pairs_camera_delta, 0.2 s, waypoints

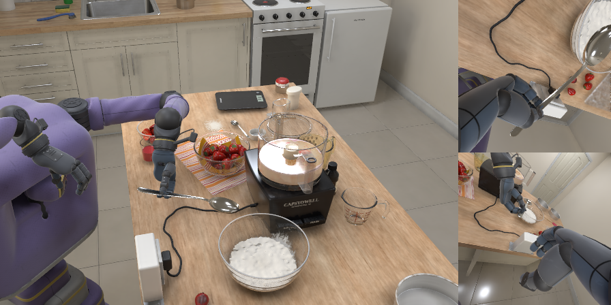R -389 81 1117, 0 83 55, 96 15 -23, 44, tips 17 11 106, 26 70 106, 7 70 106. L -171 105 1190, -11 70 -71, 3 -71 -70, 0, tips 17 -33 105, 26 -45 106, 7 -45 106. Camera 948, 0 -83 -55

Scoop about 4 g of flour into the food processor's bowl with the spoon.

R: position x=+0 y=+0 z=+0 grip=-1 thumb thumb_x=+0 thumb_y=+0 thumb_z=+0 index index_x=+0 index_y=-1 index_z=+0 middle middle_x=+0 middle_y=-1 middle_z=+0 | L: position x=+20 y=+25 z=-40 rotation rx=+0.0 ry=-6.8 rz=-1.7 thumb thumb_x=+3 thumb_y=-22 thumb_z=-10 index index_x=+0 index_y=+15 index_z=-9 middle middle_x=+0 middle_y=+8 middle_z=-4
